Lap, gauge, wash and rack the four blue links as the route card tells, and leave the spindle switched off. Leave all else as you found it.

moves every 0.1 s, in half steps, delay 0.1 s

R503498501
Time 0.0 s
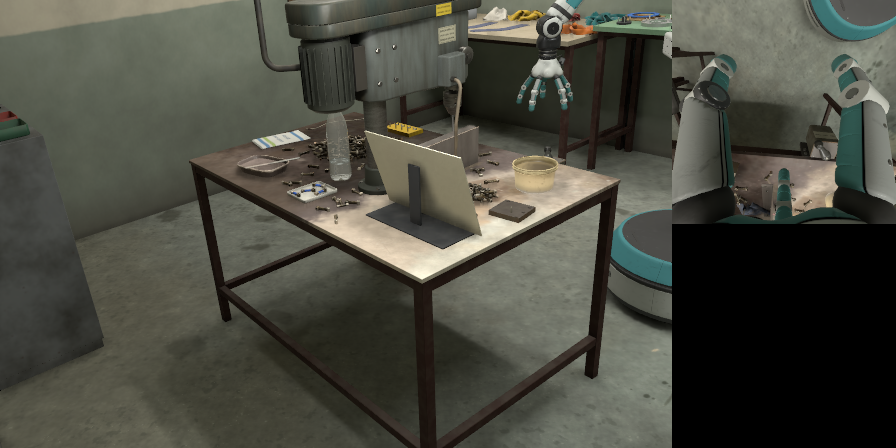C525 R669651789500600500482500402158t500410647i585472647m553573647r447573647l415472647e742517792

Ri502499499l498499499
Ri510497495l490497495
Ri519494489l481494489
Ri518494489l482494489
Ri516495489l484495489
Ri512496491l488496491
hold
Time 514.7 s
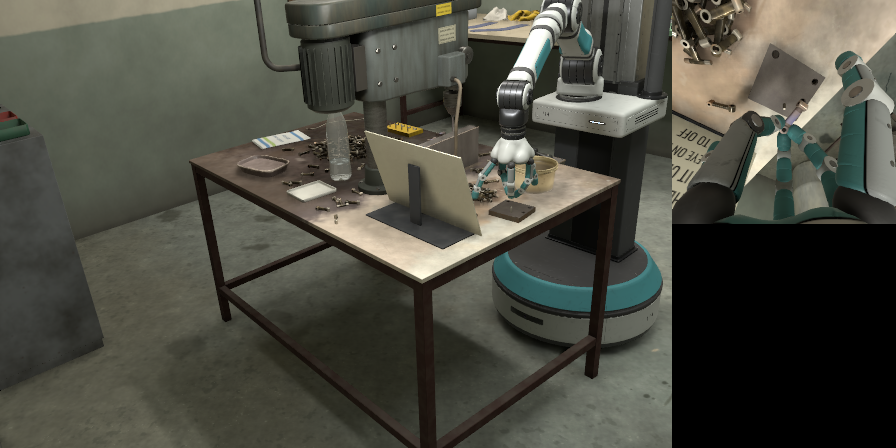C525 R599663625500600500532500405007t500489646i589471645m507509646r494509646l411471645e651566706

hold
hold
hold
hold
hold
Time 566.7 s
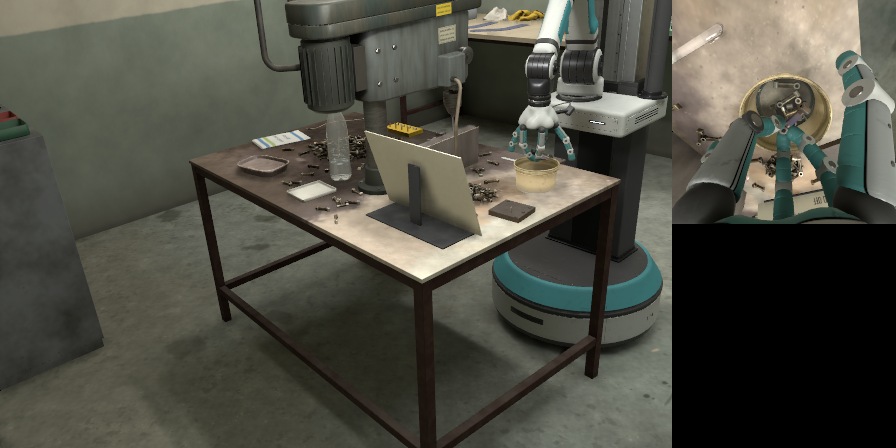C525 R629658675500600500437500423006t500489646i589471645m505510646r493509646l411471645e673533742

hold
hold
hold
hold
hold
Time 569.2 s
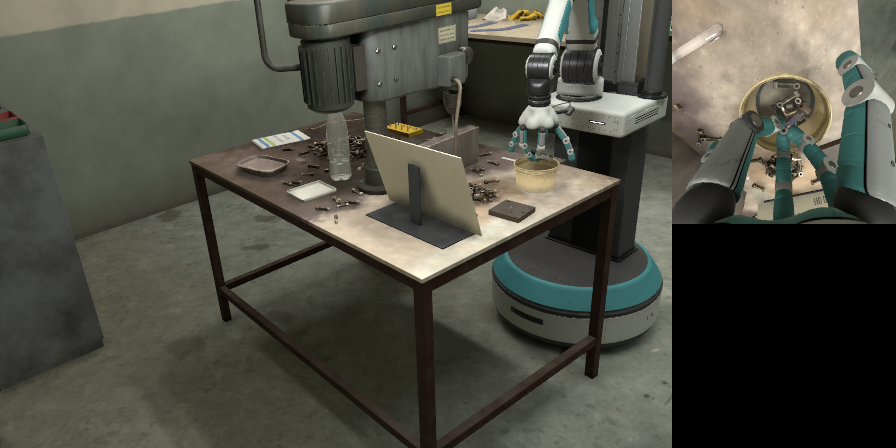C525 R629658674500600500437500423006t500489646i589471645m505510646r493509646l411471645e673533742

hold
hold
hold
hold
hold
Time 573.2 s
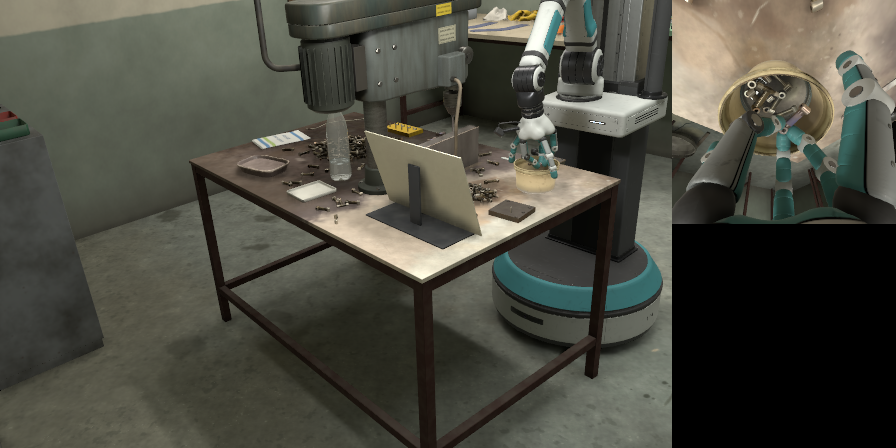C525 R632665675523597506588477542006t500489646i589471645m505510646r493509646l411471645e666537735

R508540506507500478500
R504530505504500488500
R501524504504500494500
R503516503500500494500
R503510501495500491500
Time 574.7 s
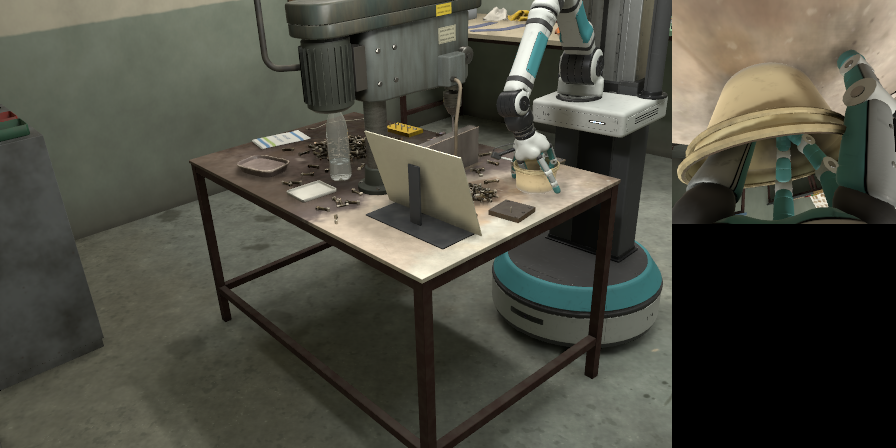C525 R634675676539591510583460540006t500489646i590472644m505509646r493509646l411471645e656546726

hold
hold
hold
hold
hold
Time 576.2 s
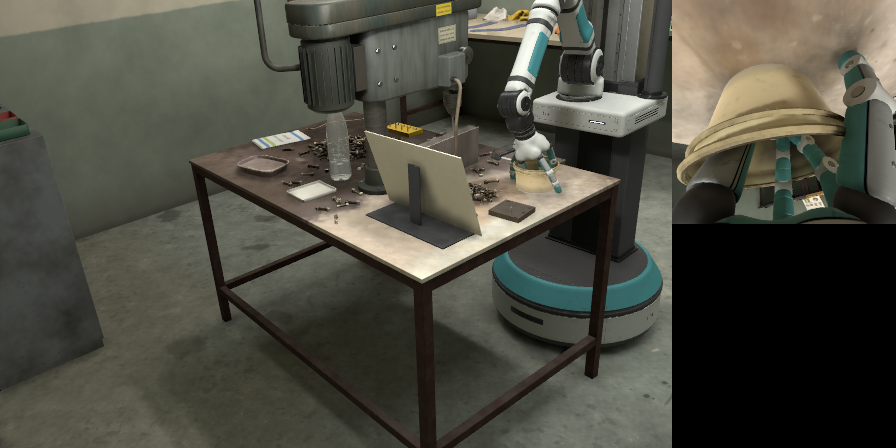C525 R634675676538592512580461545006t500489646i591472644m505509646r492508646l411471645e656546726

R506510500500522494500
R505510502502520493500
R504510505500504494500
R503508508501488496500
R501508508499480496500
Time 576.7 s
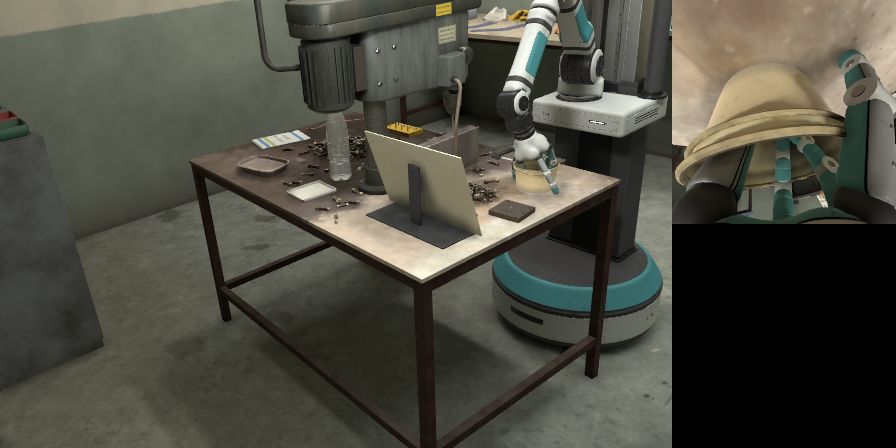C525 R634675675539592508584461536006t500489646i591471644m505509646r492508646l410471645e656546726

R500508506499478496500
R501508504501494496500
R504508501500514494500
R504508501500522494500
R505508502502520493500
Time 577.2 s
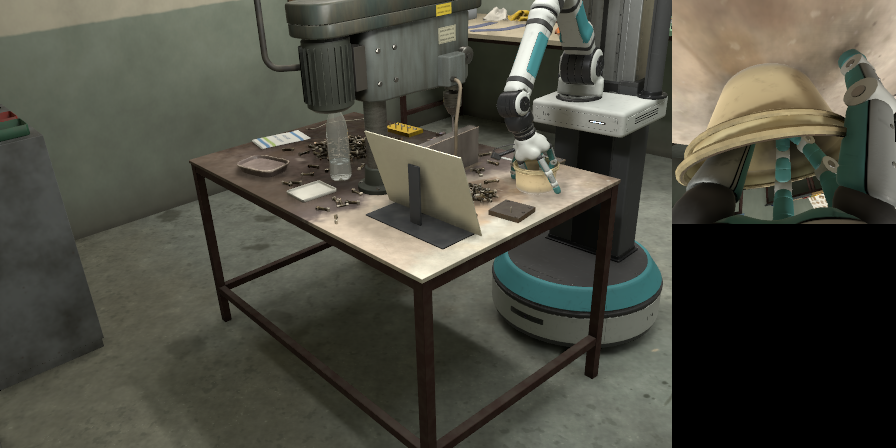C525 R634675675539592510583461540006t500489646i591471644m506508646r492508646l410471644e656546726

R504508505501506496500
R503508508499490496500
R503508508499488496500
hold
hold
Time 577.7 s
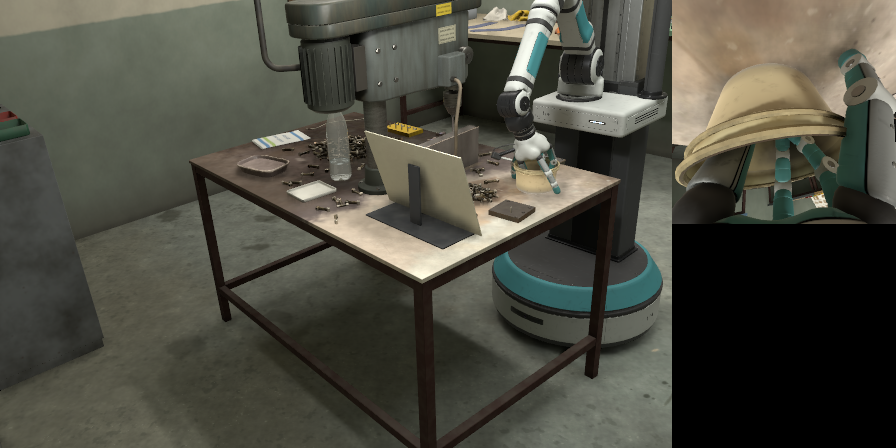C525 R634675676539592510583461540006t500489646i591471644m505509646r492508646l410471644e656546726

hold
hold
hold
hold
hold
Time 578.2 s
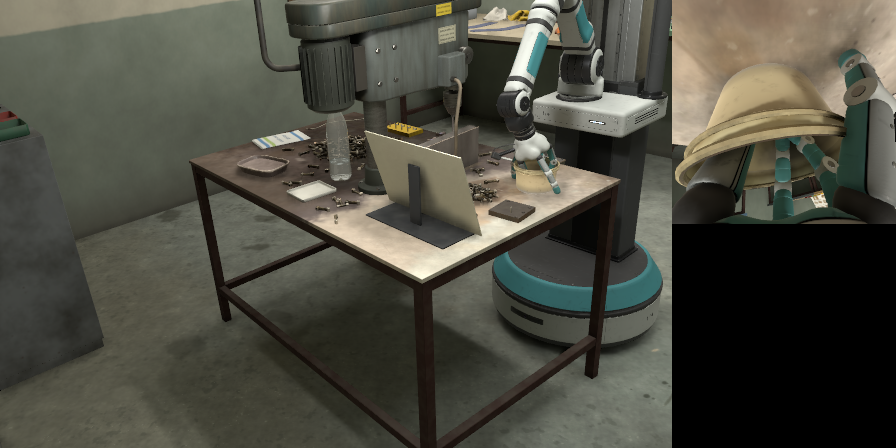C525 R634675676539592510583461540006t500489646i591471644m505509646r492508646l410471644e656546726

hold
hold
hold
hold
hold
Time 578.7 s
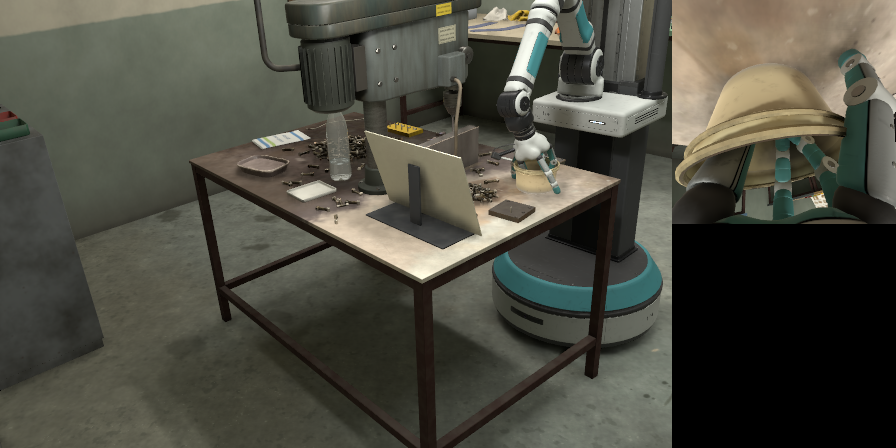C525 R634675676539592510583461540006t500489646i591471644m505509646r492508646l410471644e656546726

hold
hold
R500510506499488496500
R498510507499482496500
R501510504501496496500
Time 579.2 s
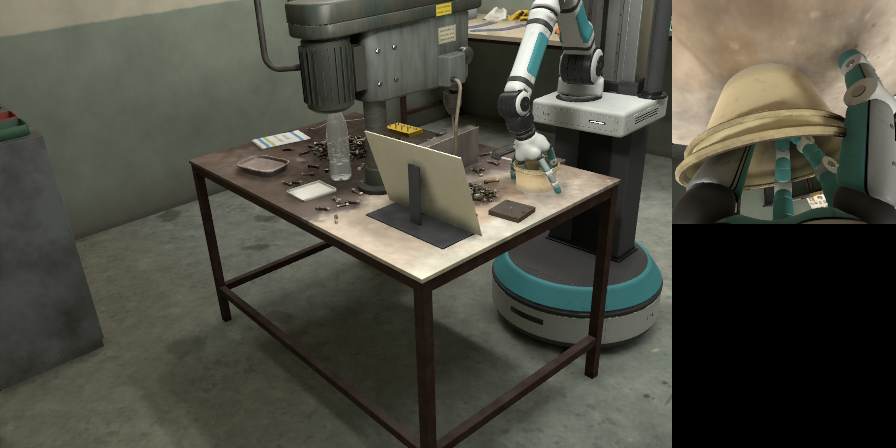C525 R634675676538592512581461544006t500489646i591472644m505509646r492508646l410471644e656546726

R504510501501512496500
R504510501500522494500
R505510502500522494500
R504510505500504494500
R503510509501486496500
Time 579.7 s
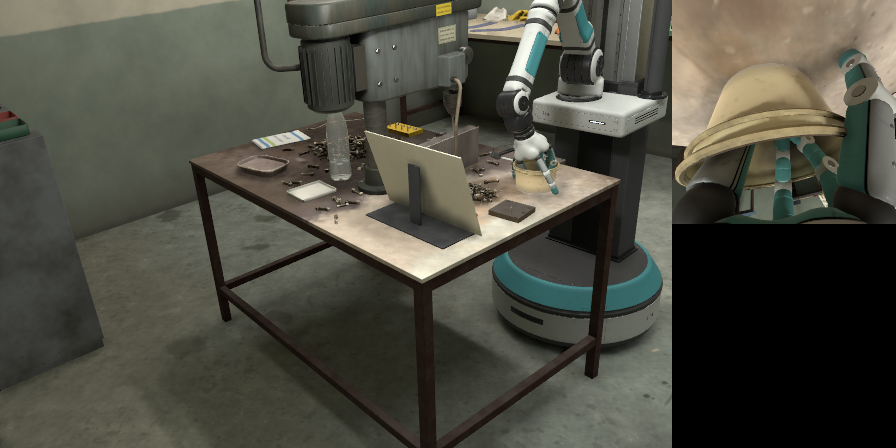C525 R634675675539592507585461535006t500489646i591471644m505508646r492508646l410471644e656546726

R501510508499478496500
R500510506499480496500
R501510504501496496500
R504510501500514494500
R504510501500522494500
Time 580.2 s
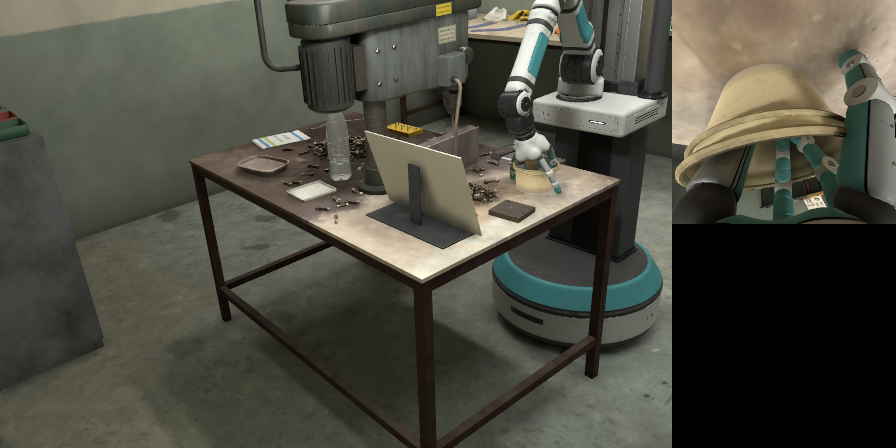C525 R634675676538592511581461543006t500489646i592472644m505508646r492508646l410471644e656547725

R505510502502520493500
R504510507500504494500
R503510509501488496500
R501510510501480496500
R501510508498480494500
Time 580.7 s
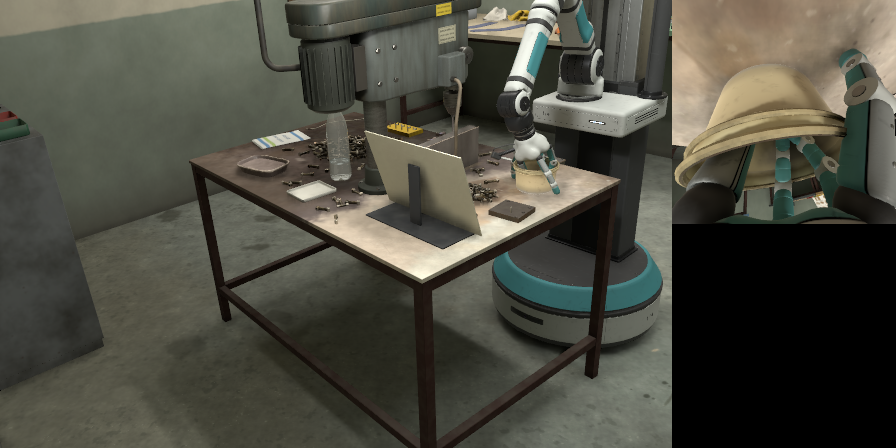C525 R634675676538592510583461539006t500489646i592471644m505509646r492508646l410471644e656546726

R501510504500494494500
R504510501501512496500
R504510501500522494500
R504510501502522493500
R504510505501504496500
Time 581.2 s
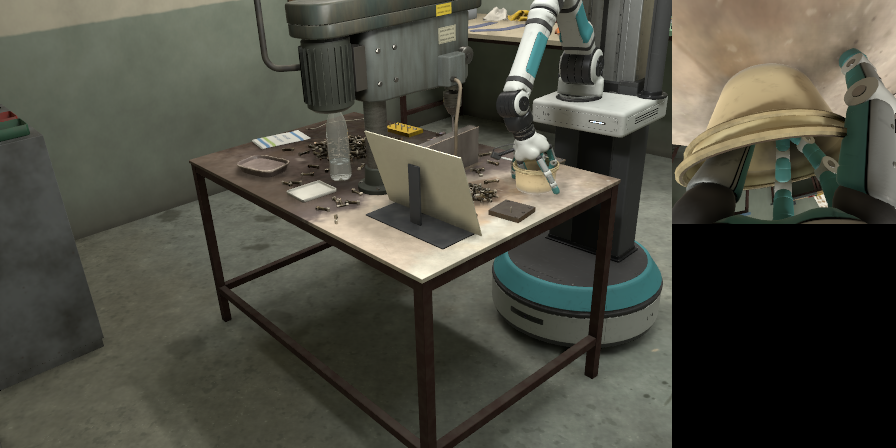C525 R634675675539592509584461538006t500489646i592471643m505508646r492508646l410471644e656546726

R503510509498486494500
R501510510500478494500
R500510506501480496500
R501510504501496496500
R504510501500512494500
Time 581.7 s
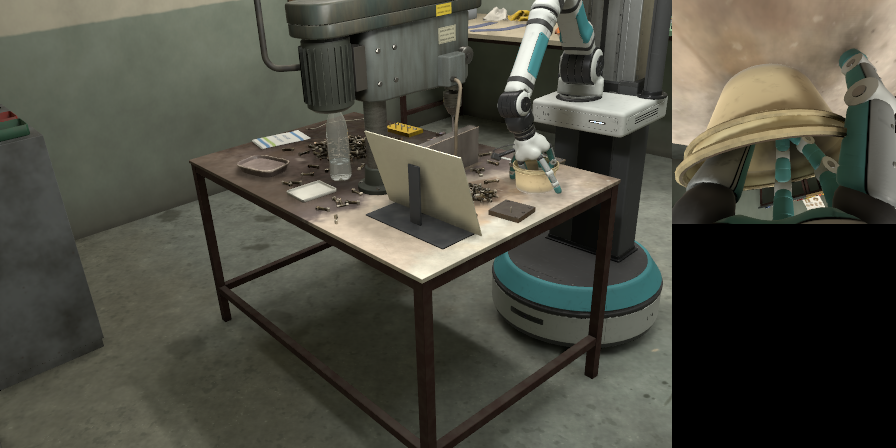C525 R634675676538592512580461545006t500489646i592471643m505509646r492508646l410471644e656547725

R506510500500522494500
R507510502502522493500
R504510505500504494500
R501510510499486496500
R501510510499478496500
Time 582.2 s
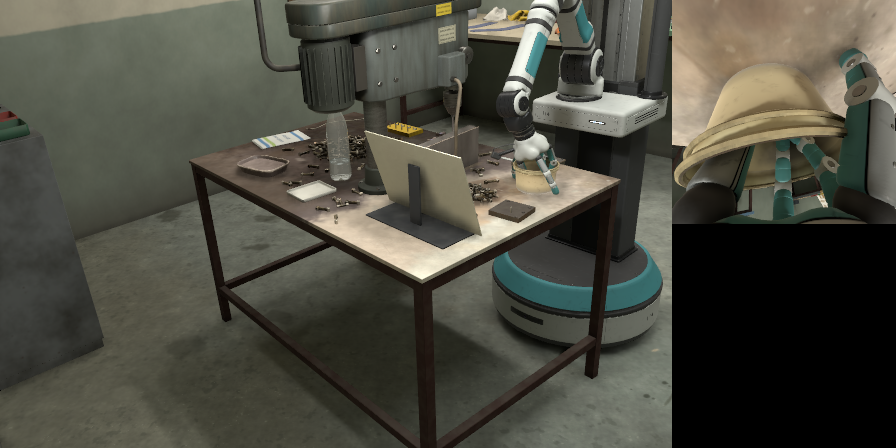C525 R634675675539592509584461537006t500489646i592471643m505509646r492508646l410471644e656546726

R500510506501480496500
R501510504501496496500
R503510501500514494500
R504510501500522494500
R505510502500520494500
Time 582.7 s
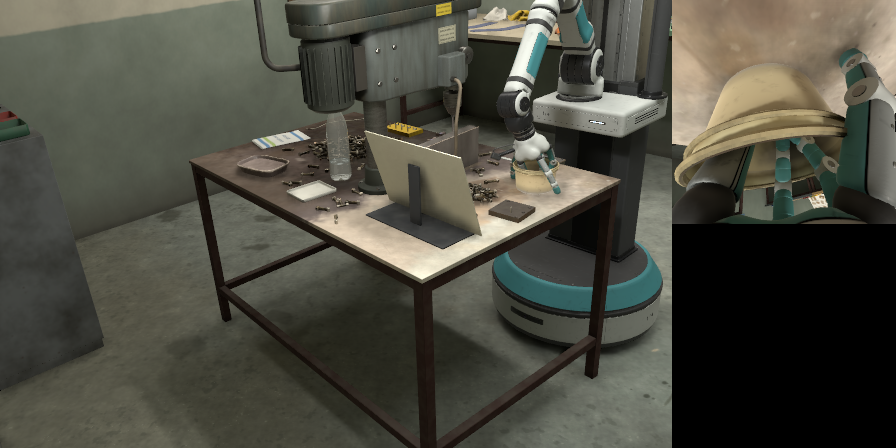C525 R634675675539592510583461540006t500489646i592471643m505508646r492508646l410471644e656547726

R504510505500504494500
R503510509501488496500
R501510510499480496500
R501510508499478496500
R501510504501494496500
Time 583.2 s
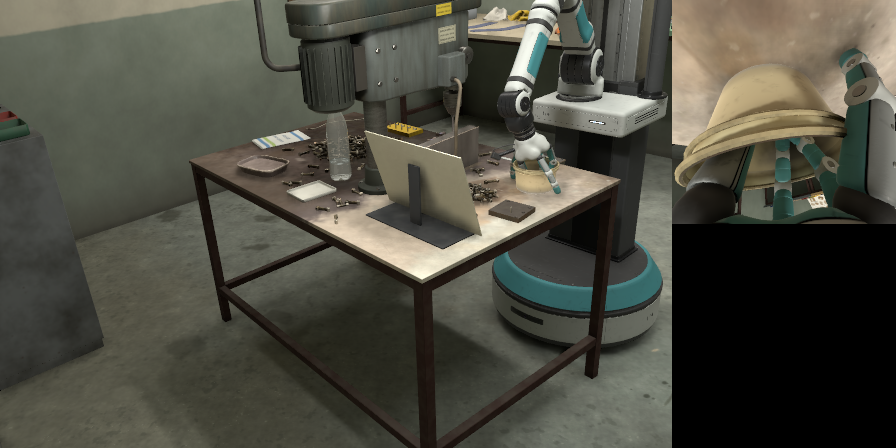C525 R634675676538592511581461544006t500489646i592472643m505509646r492508646l410471644e656546726

R504510501500514494500
R504510501500522494500
R505510502502520493500
R504510505500506494500
R503510509501488496500
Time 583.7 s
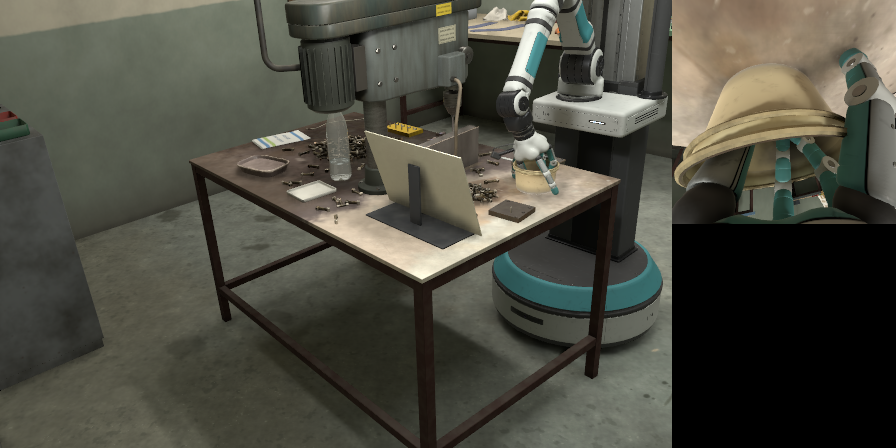C525 R634675675539592508585461535006t500489646i592471643m505508646r492508646l410471644e656546726

R501510510501478496500
R500510506498480494500
R501510504498496494500
R504510501501512496500
R504510501502520493500
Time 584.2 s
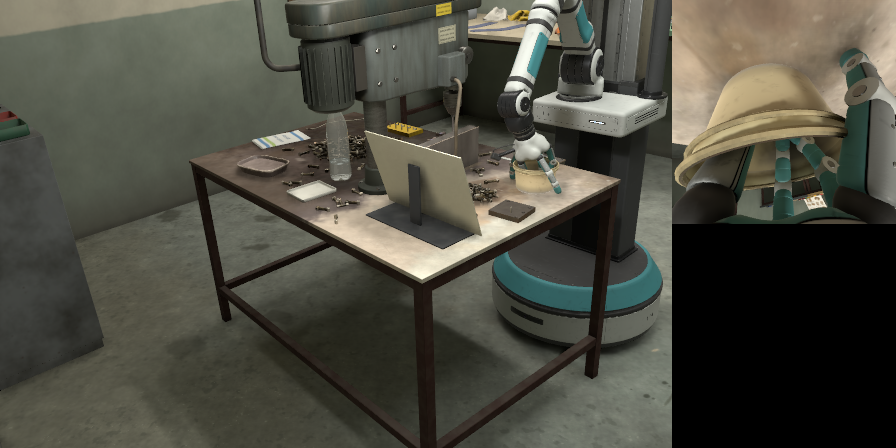C525 R634675676538592511581461543006t500489646i592471643m505508646r492508646l410471644e656547725

R507510502500522494500
R504510507500506494500
R503510509501486496500
R501510508499478496500
R500510506498480494500
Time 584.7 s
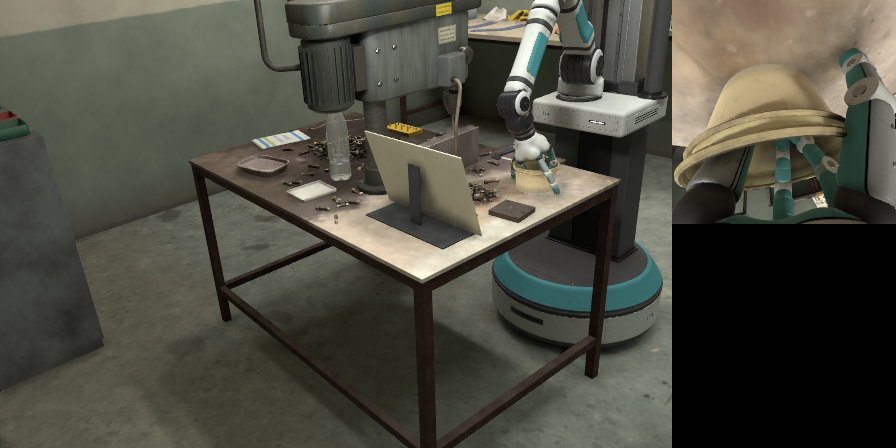C525 R634675676538592510583461541006t500489646i592471643m505509646r492508646l410471644e656546726

R501510504501496496500
R503510501501512496500
R504510501500522494500
R505510502500522494500
R504510505500504494500
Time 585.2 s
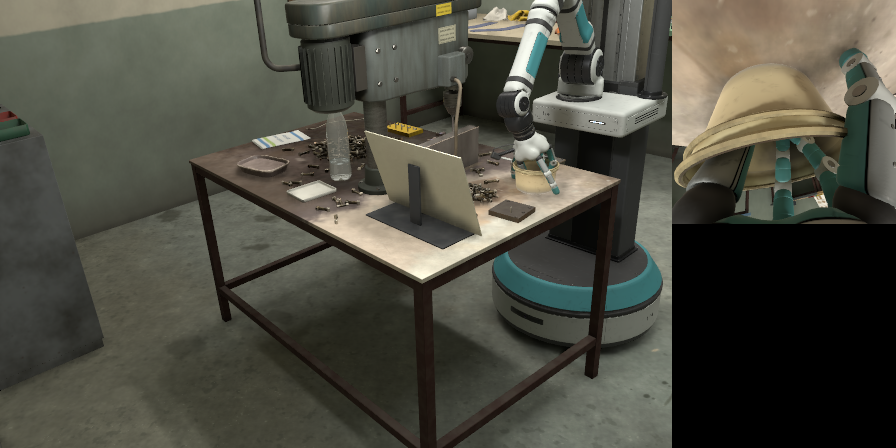C525 R634675675539592508585461536006t500489646i592471643m505508646r492508646l410471644e656546726

R503508508501488496500
R503506508502488499500
R499500504503494503500
R499490504501498504500
R501478504499500504500
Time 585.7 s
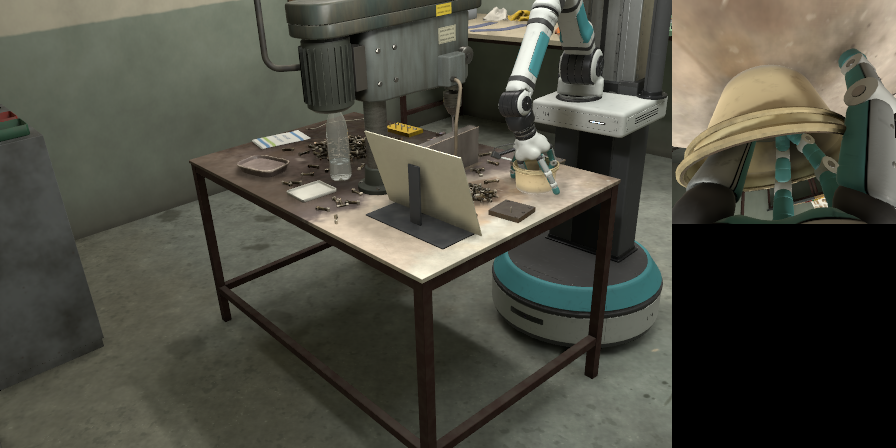C525 R633675676536593511584463540006t500489646i591471644m505509646r492508646l410471644e656546726

R499466503496500508500
R496456499492500513500
R490446497491500529500
R486442496488500540500
R488450496488500540500
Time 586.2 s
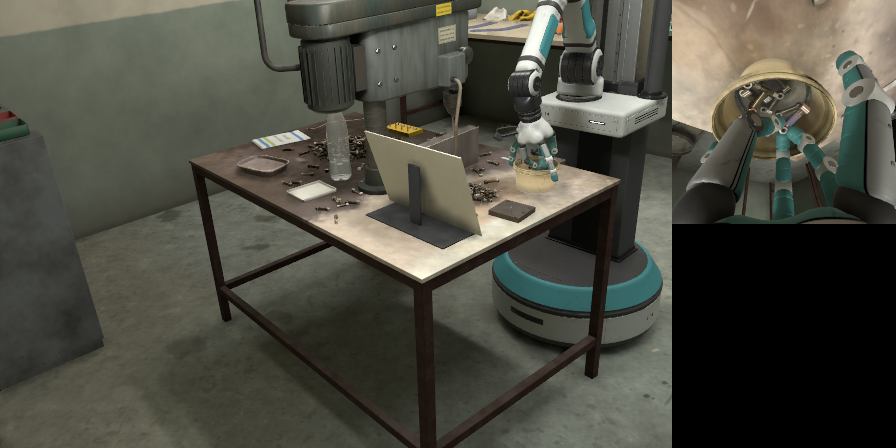C525 R631664675519598505589480542006t500489646i589471645m506509646r493508646l411471645e664539733

R489464498492500532500
R493482498496500518500
hold
hold
hold
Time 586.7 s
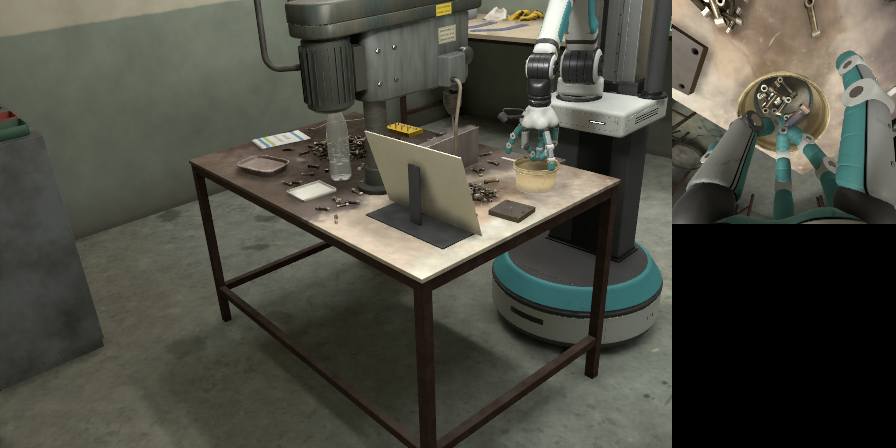C525 R629658674500600500591500542006t500489646i589471645m506509646r492508646l411471645e673534742

hold
hold
hold
hold
hold
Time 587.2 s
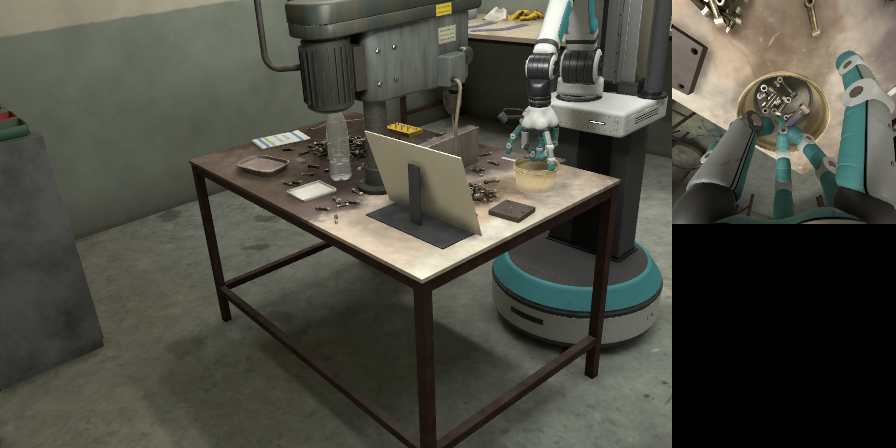C525 R629658674500600500591500542006t500489646i589471645m506509646r492508646l411471645e673534742

hold
hold
hold
hold
hold
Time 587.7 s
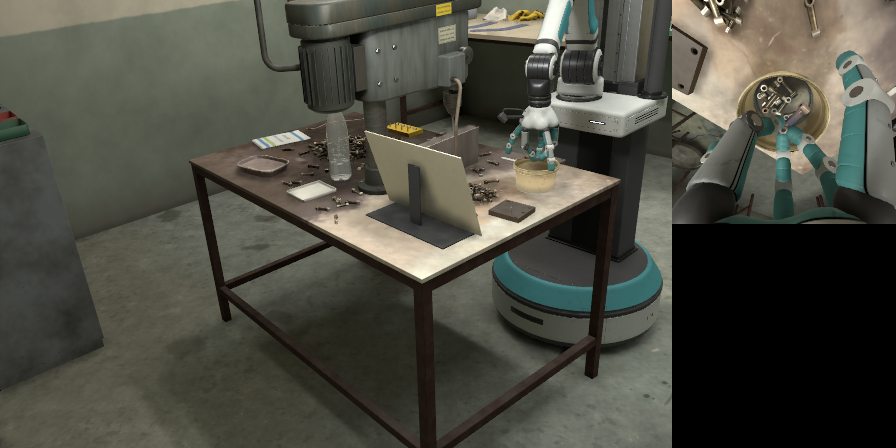C525 R629658674500600500591500542006t500489646i589471645m505509646r493508646l411471645e673534742

hold
hold
hold
hold
hold
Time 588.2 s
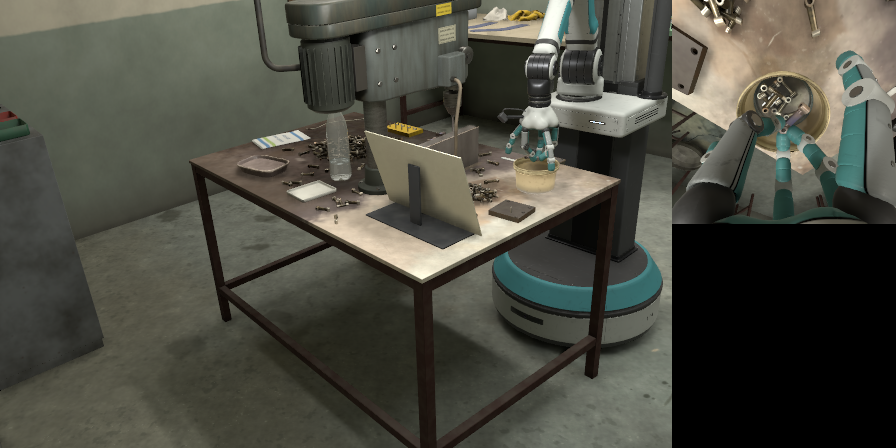C525 R629658674500600500591500542006t500489646i589471645m505509646r493508646l411471645e673534742

Rt500514492m494489493r508490493
hold
hold
hold
hold
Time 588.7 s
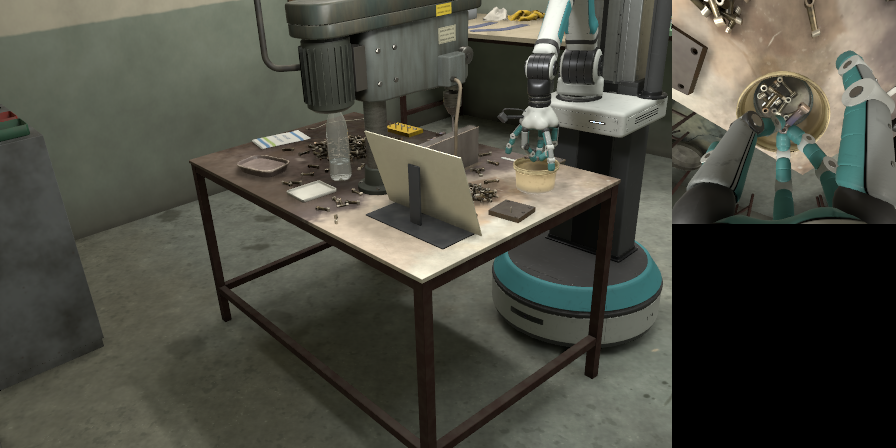C525 R629658674500600500591500542006t500489646i589471645m506509646r493509646l411471645e673534742

hold
hold
hold
hold
hold
